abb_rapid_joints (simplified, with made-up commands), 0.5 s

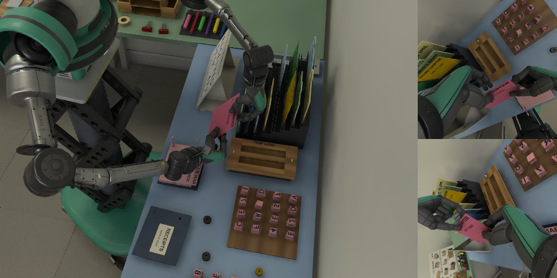R joints 50 58 -84 98 -36 18 -144, 454 -73 152, -6 100 -4, 72 2 -69, 0, tips 15 39 124, 24 51 126, 6 51 125, -10 42 57, -22 41 52. L joints 79 7 -82 58 77 -90 55, 497 -24 198, -63 -5 -77, -77 -6 63, 15, tips 14 -32 125, 24 -62 125, 6 -62 125, -10 -40 61, -22 -39 55. Torso joints 348. Base. Camera 630 -882 1184, -15 59 -79, 97 25 0
T_ROB_R: MoveAbsJ [50.3,58.5,-83.7,98.1,-35.7,17.9,-144.3], v10, fine, tool0;
T_ROB_R: g_MoveTo 0.0;
T_ROB_R: Set_thumb [14.6,38.7,123.8];
T_ROB_R: Set_index [23.8,50.8,125.6];
T_ROB_R: Set_middle [5.9,51.4,124.9];
T_ROB_R: Set_ring [-10.1,41.7,57.0];
T_ROB_R: Set_little [-21.6,41.1,51.9];
T_ROB_L: MoveAbsJ [79.0,7.2,-81.5,58.5,77.4,-90.3,55.2], v10, fine, tool0;
T_ROB_L: g_MoveTo 15.3;
T_ROB_L: Set_thumb [14.5,-31.5,124.5];
T_ROB_L: Set_index [23.9,-61.6,125.3];
T_ROB_L: Set_middle [6.4,-61.9,125.5];
T_ROB_L: Set_ring [-9.9,-39.8,60.6];
T_ROB_L: Set_little [-21.5,-39.4,54.9];
Set_torso [347.6];
Set_base [0.0,0.0,0.0];

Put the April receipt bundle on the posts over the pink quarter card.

T_ROB_R: MoveAbsJ [51.7,60.8,-86.9,100.1,-36.6,18.2,-140.2], v40, fine, tool0;
T_ROB_R: Set_thumb [15.9,51.0,119.3];
T_ROB_R: Set_index [22.1,44.0,123.4];
T_ROB_R: Set_middle [5.7,46.8,122.6];
T_ROB_R: Set_ring [-10.3,42.9,55.8];
T_ROB_R: Set_little [-21.7,42.2,50.8];
T_ROB_L: MoveAbsJ [83.2,9.0,-80.6,55.3,74.9,-88.5,50.2], v150, fine, tool0;
T_ROB_L: g_MoveTo 15.8;
T_ROB_L: Set_thumb [14.6,-31.1,124.5];
T_ROB_L: Set_index [23.9,-61.9,125.3];
T_ROB_L: Set_middle [6.4,-62.2,125.5];
T_ROB_L: Set_ring [-9.9,-40.5,65.9];
T_ROB_L: Set_little [-21.4,-39.3,58.8];
Set_base [0.1,-0.1,0.0];
